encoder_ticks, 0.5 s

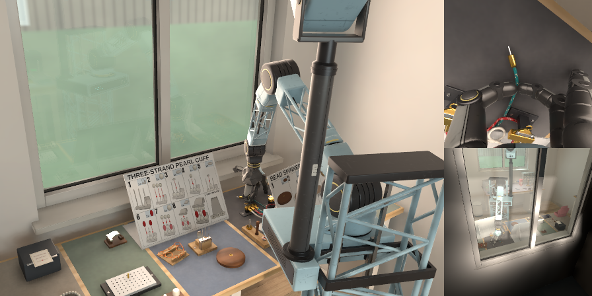R joints -15 55 -9 98 11 25 42, 746 87 9, 5 -4 -100, 74 -67 6, 0, tips 0 -14 158, 30 108 170, 0 8 161, -30 99 174. Torso joints 546. Camera -957 645 1054, 89 -21 -40, -21 -98 4
1881,2678,1949,3164,2171,2333,2525,0,0,-14,158,30,108,170,0,8,161,-30,99,174,546

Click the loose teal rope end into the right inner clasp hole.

1881,2685,1943,3155,2203,2353,2571,20,0,-22,157,30,122,160,0,20,160,-30,124,157,546
